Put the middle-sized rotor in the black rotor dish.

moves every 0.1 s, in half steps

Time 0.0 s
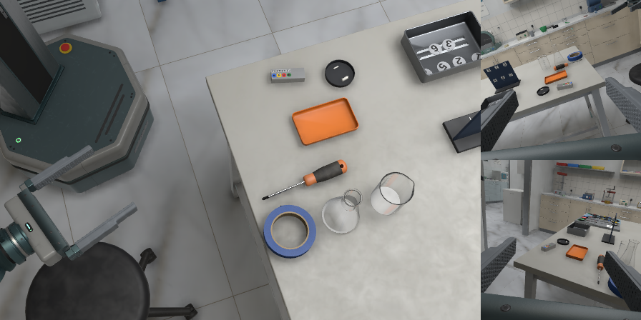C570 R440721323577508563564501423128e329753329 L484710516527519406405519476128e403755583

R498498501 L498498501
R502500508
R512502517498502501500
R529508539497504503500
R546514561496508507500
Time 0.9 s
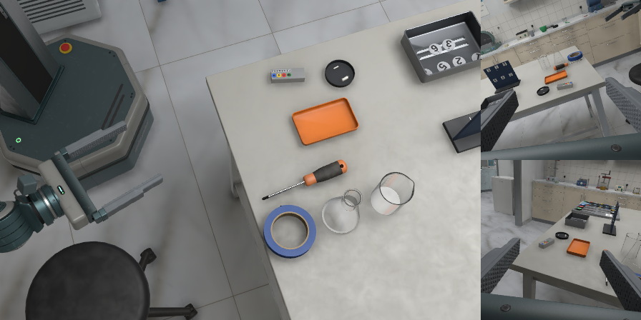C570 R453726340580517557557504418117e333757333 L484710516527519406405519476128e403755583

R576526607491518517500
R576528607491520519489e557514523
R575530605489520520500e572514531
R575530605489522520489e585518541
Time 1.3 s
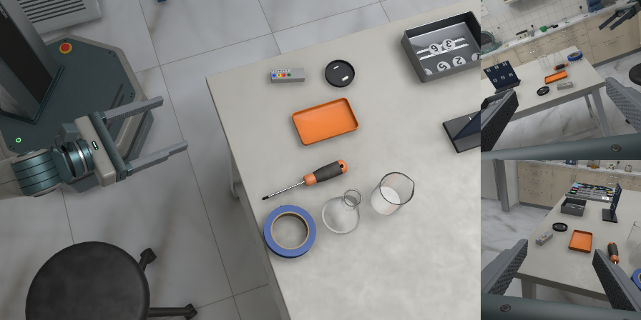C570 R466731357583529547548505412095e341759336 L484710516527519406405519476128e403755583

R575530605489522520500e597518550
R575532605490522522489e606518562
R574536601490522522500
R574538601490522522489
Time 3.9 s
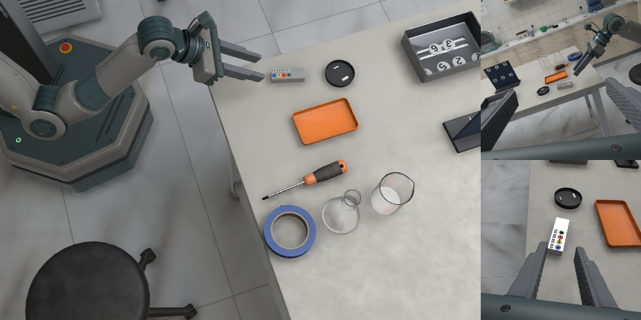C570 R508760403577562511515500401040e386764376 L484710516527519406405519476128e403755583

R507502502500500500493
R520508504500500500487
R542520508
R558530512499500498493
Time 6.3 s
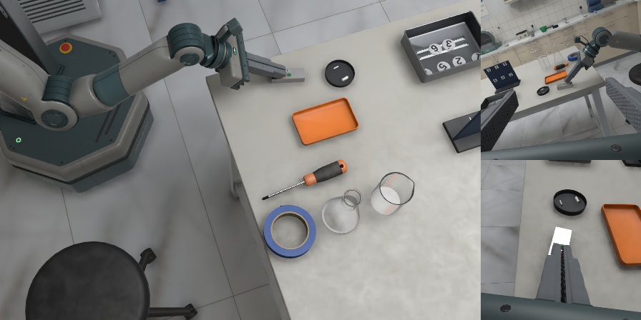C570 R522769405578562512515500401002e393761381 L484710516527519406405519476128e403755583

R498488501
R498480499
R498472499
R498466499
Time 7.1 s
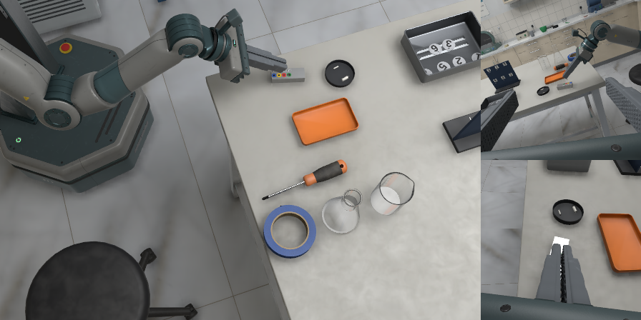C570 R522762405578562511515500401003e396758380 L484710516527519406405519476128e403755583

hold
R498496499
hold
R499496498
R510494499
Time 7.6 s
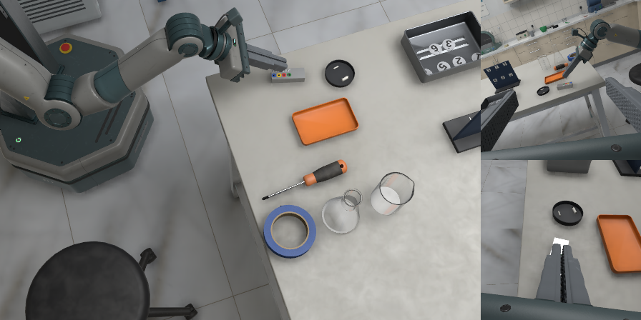C570 R522761405578562511515500401003e396758380 L484710516527519406405519476128e403755583

R528492502
R561490507e548458500
R590490508499500498500e568436498
R614494510e582414496
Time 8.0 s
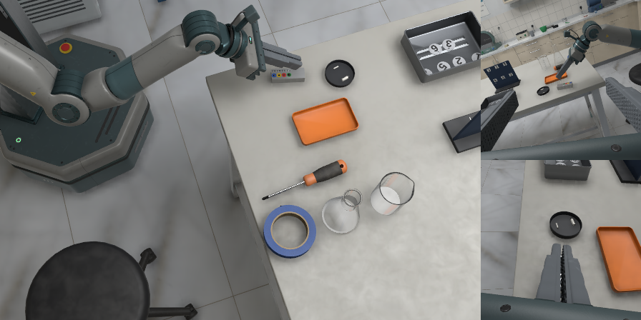C570 R533760406578562511515500401003e402753380 L484710516527519406405519476128e403755583

R624502511501498498500e588402507
R624518509e584402523
R615534507501498496500e580402530
R587542505501500496500e560422534
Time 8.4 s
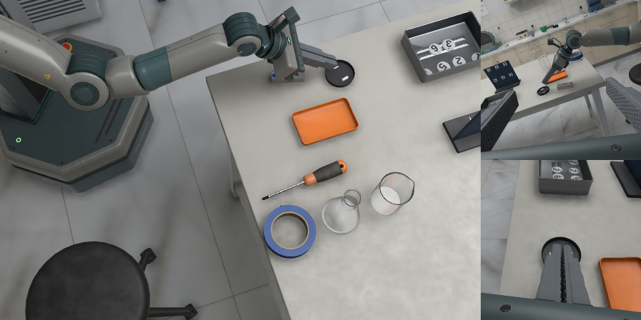C570 R553764408578561513516500401003e416737382 L484710516527519406405519476128e403755583

R556542500
R527536498
R510526497
R501516498
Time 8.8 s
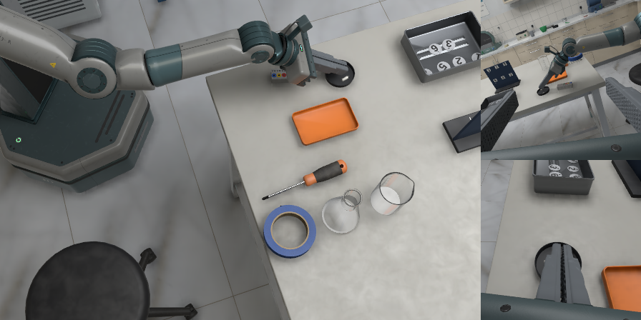C570 R559770408579560512515500401003e421731386 L484710516527519406405519476128e403755583

hold
R498502499
hold
hold
hold
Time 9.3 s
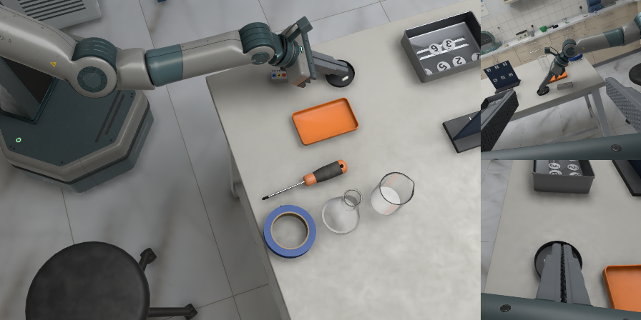C570 R559771408579560512515500401003e421731386 L484710516527519406405519476128e403755583

R496496499500500500517
hold
hold
hold
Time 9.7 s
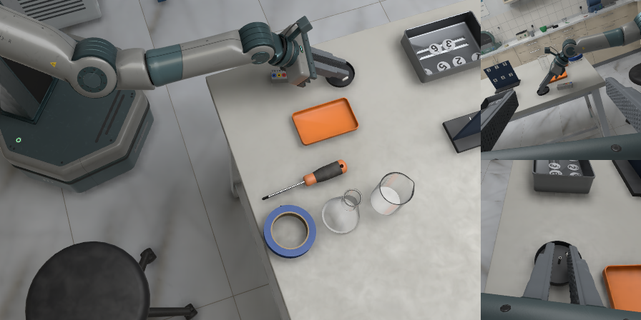C570 R559771408579560512515500401020e421731386 L484710516527519406405519476128e403755583

R496494499
R493484498
R487466498
R478446496
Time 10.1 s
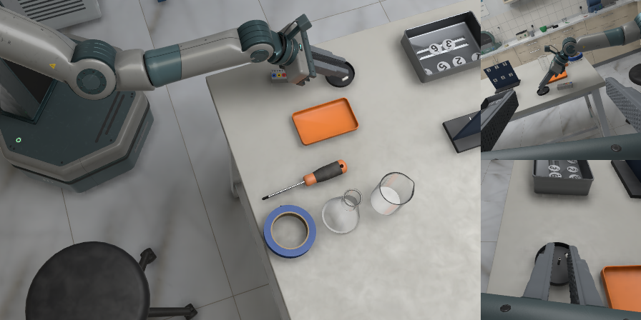C570 R558768408579560512515500401020e421731385 L484710516527519406405519476128e403755583

R465426494500500500517
R449412490
R438410487500500500528
R429416488
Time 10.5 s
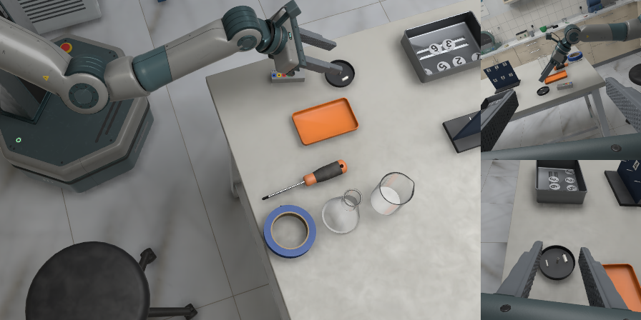C570 R550755407579560512515500401053e417734378 L484710516527519406405519476128e403755583

R436432488500500500517
R447452491
R465470494
hold
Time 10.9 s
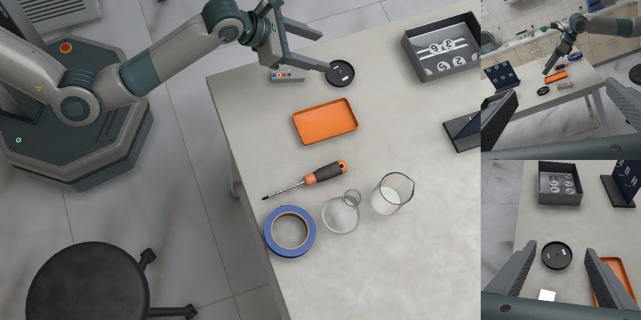C570 R542747406579560512515500401070e413736372 L484710516527519406405519476128e403755583

hold
R495496497
hold
hold
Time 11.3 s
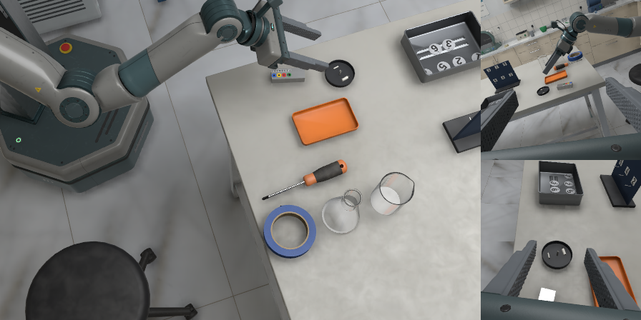C570 R542747406579560512515500401070e413737372 L484710516527519406405519476128e403755583

R498496499
hold
hold
hold
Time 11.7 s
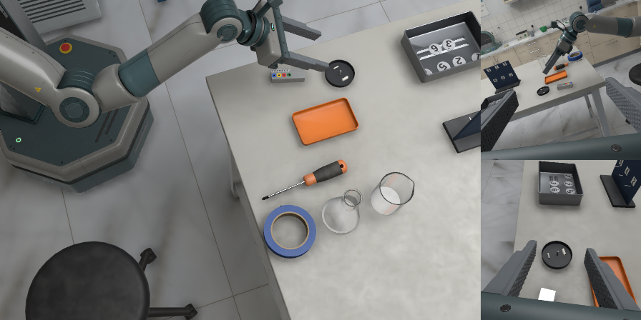C570 R542747406579560512515500401070e413736371 L484710516527519406405519476128e403755583

done
